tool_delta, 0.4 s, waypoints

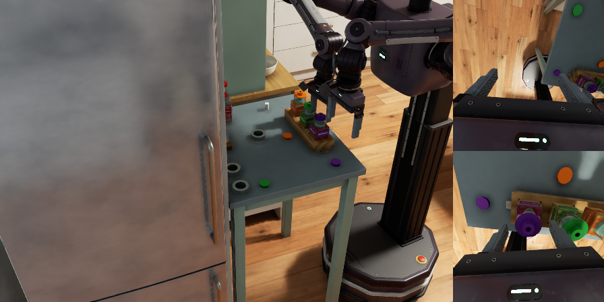R 321 1050 1600, 1 100 1, -51 0 86, 74. L 322 864 1261, 0 100 0, -42 0 91, 110. Base. Camera 2058, -2 60 80, 100 3 0

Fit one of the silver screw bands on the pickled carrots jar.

R503502483500500501500 L500500500 B500499500
